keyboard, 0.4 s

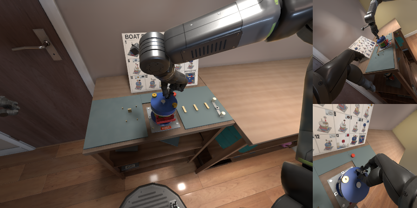R 64 318 338, -1 100 0, 73 1 68, 6, tips 14 32 124, 16 62 125, 7 45 63, -10 43 56, -22 42 51. L -405 274 147, 39 87 31, -68 50 -53, 96, tips 15 12 123, 21 -106 124, 4 -106 125, -13 -107 122, -28 -104 102. Base. Head -13 40. Camera 461, 3 76 65, 100 -4 0

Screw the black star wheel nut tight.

R> a2 r2 s1 e25 z2 thumb -5 -16 5 index -2 17 5
